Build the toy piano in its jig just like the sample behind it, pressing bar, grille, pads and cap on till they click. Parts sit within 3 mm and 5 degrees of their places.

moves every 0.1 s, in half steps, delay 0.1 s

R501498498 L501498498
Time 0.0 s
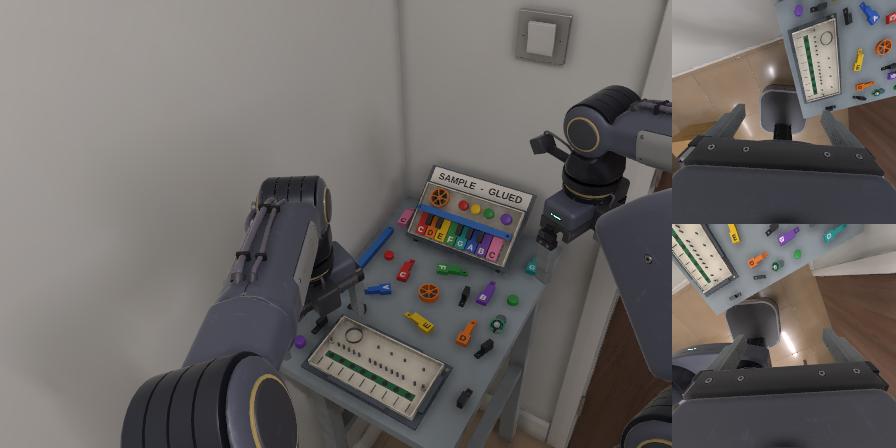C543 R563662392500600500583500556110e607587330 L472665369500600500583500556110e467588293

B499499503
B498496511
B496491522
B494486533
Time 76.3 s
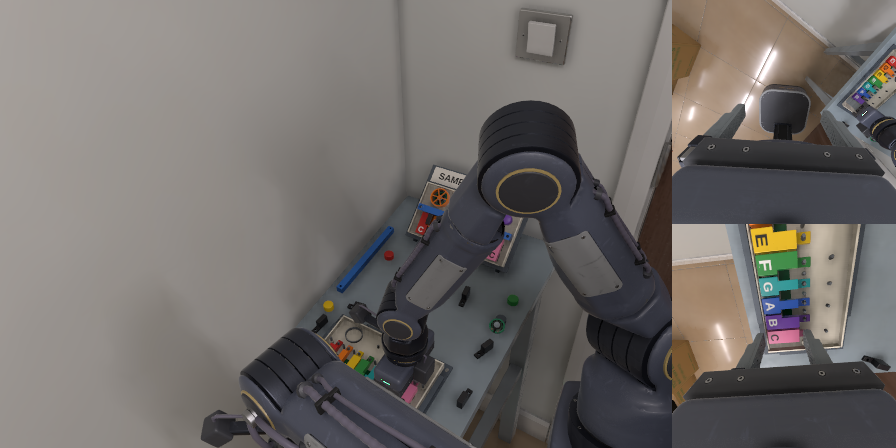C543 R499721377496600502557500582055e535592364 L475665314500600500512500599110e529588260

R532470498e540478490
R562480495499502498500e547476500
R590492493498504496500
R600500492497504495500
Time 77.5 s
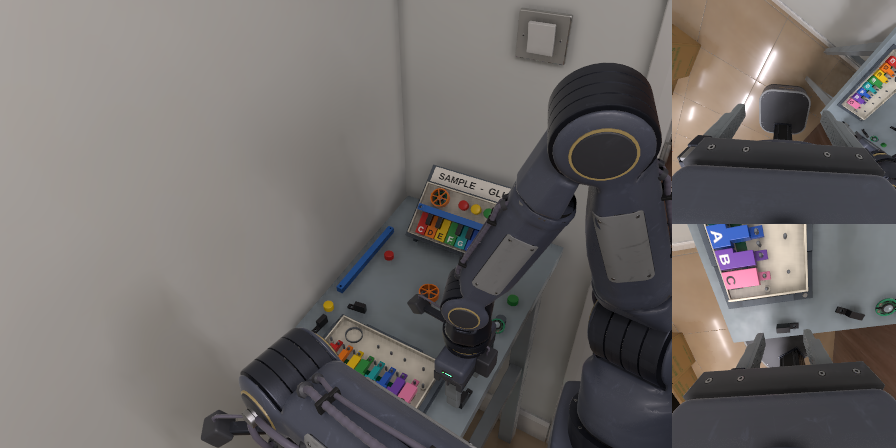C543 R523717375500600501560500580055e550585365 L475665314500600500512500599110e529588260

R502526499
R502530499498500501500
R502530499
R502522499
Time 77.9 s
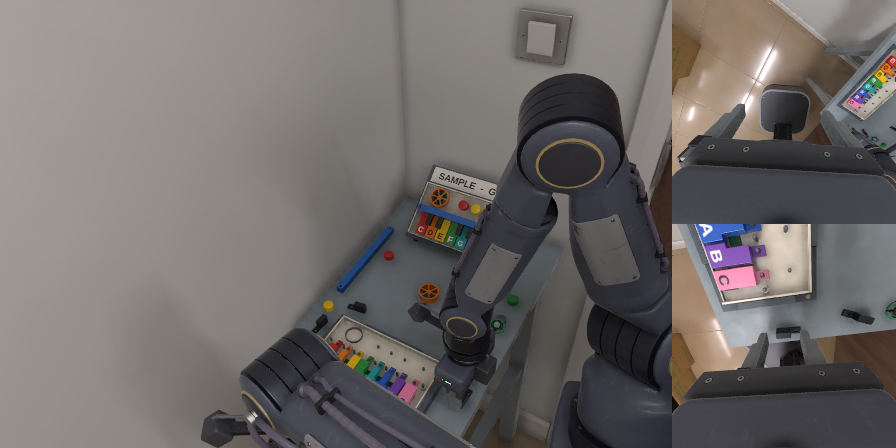C543 R523722375500600500560500580038e544588367 L475665314500600500512500599110e529588260

hold
R502502499500500500500
hold
hold
R502498499500500500482
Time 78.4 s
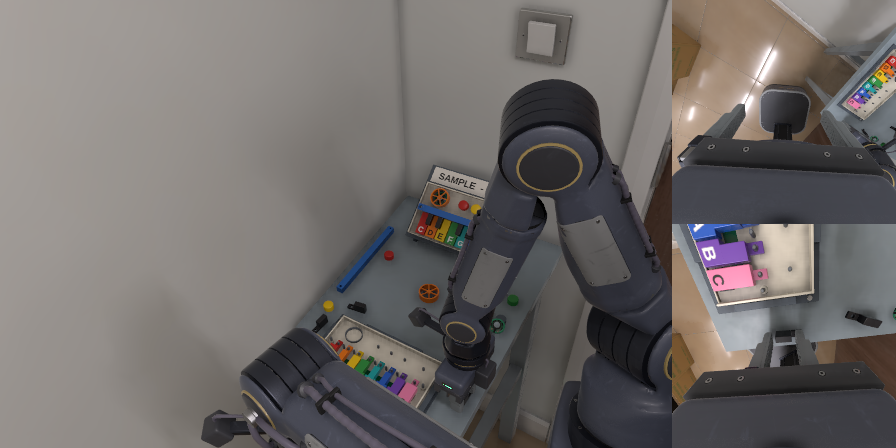C543 R523725375500600500560500580032e540590368 L475665314500600500512500599110e529588260

hold
hold
hold
hold
hold
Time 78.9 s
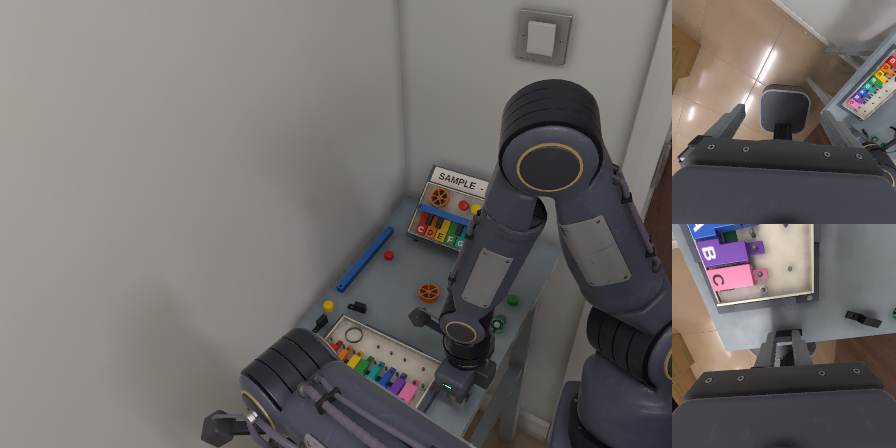C543 R523725375500600500560500580022e540590368 L475665314500600500512500599110e529588260

R500498500
R500488500
R500476500
R499464498
R492460502
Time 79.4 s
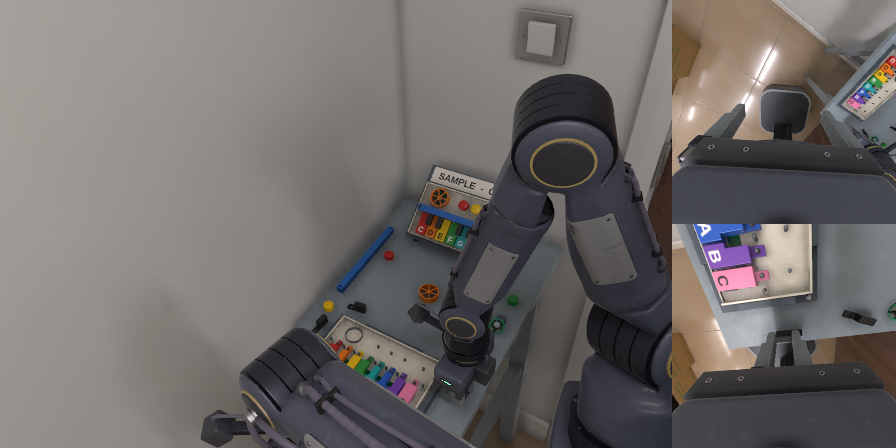C543 R523721375500600500560500580022e543588368 L475665314500600500512500599110e529588260

R469468510500498500500
R444482518
R415492527500496500500
R398496533500496500500
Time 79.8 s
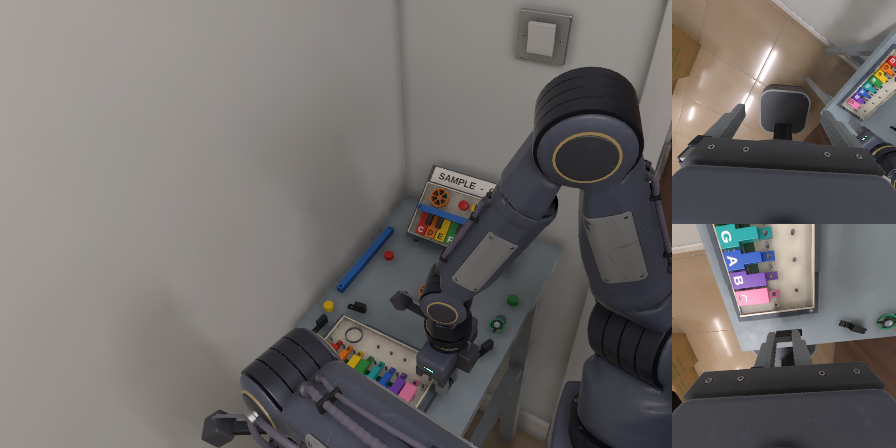C543 R514716378500600500559500581022e547586366 L475665314500600500512500599110e529588260

R403502533500496500500
R419504525
R450506515501498502500
R477506507
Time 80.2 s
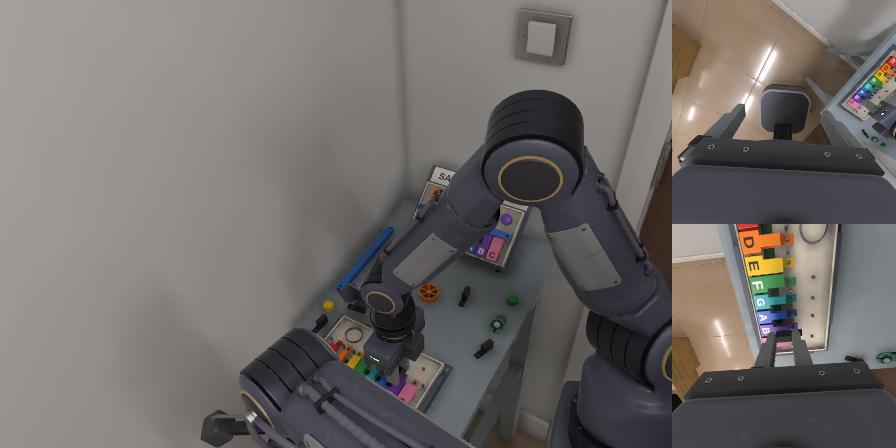C543 R496716384501600500557500582022e536592367 L475665314500600500512500599110e529588260

hold
hold
R502498499
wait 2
R503502501
R503508501
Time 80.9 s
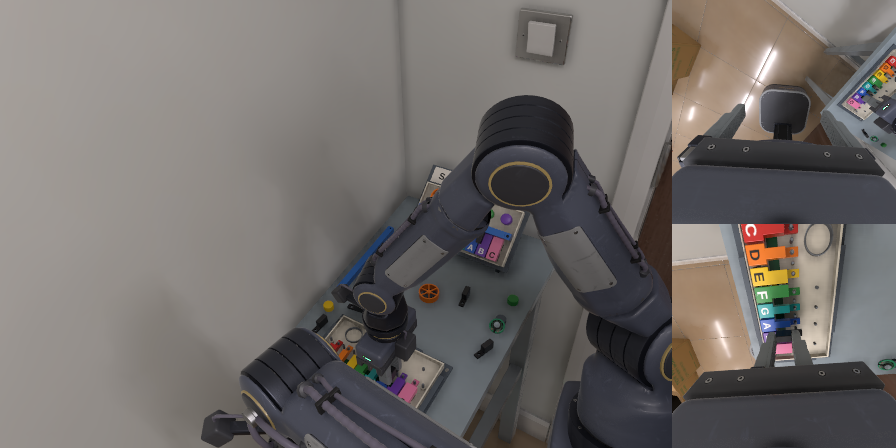C543 R494717384500600500557500582022e534593368 L475665314500600500512500599110e529588260

R503510501
R502510499
R502510499
R502510499
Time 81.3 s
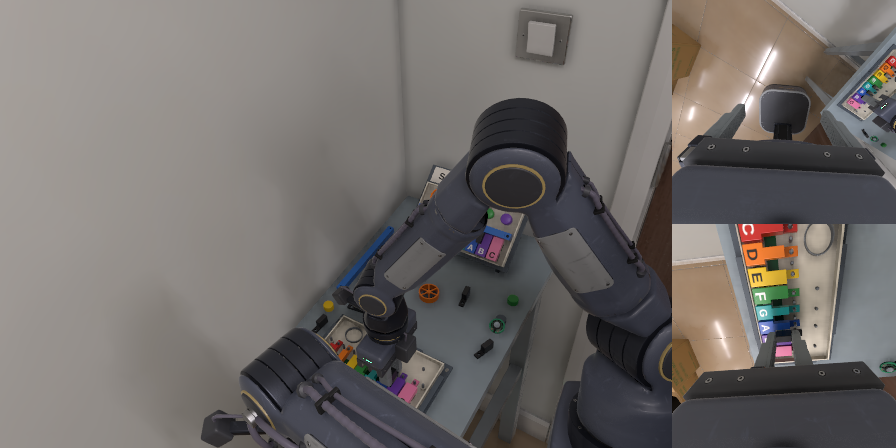C543 R494719385500600500557500582022e532594368 L475665314500600500512500599110e529588260

R502510499
R502512499
R502508499
hold
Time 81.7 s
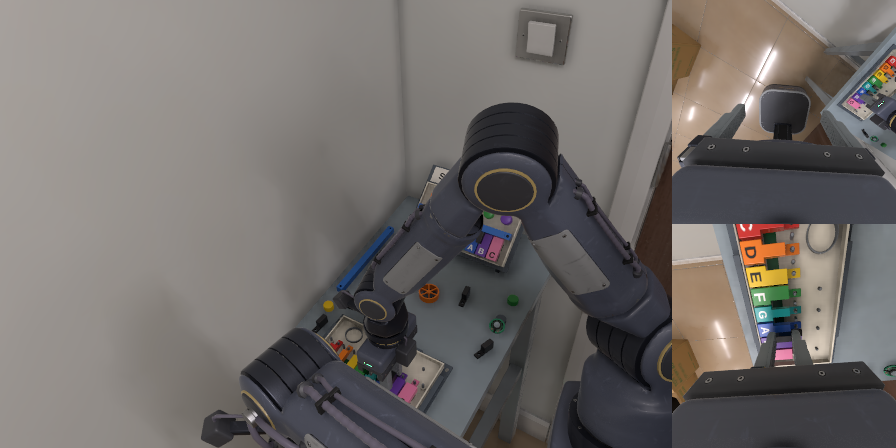C543 R494722385500600500557500582022e530595368 L475665314500600500512500599110e529588260

hold
R502498499500500500510
R502498499500500500503
hold
hold
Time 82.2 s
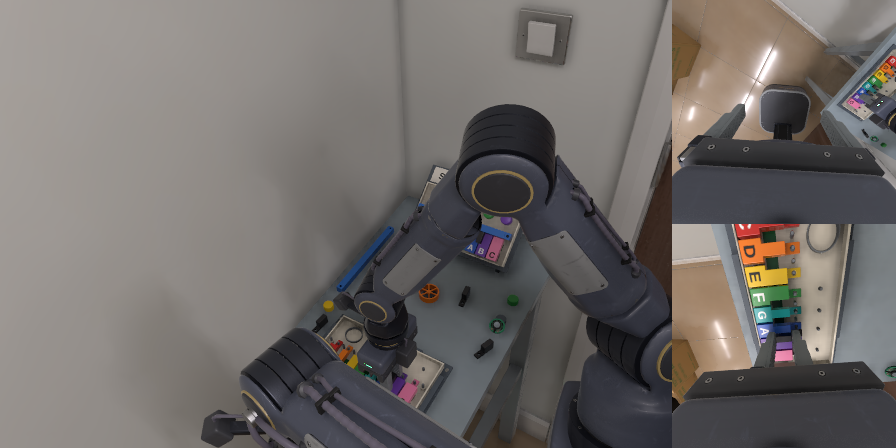C543 R494722385500600500557500582032e530596368 L475665314500600500512500599110e529588260

hold
hold
R500496500
R500486500
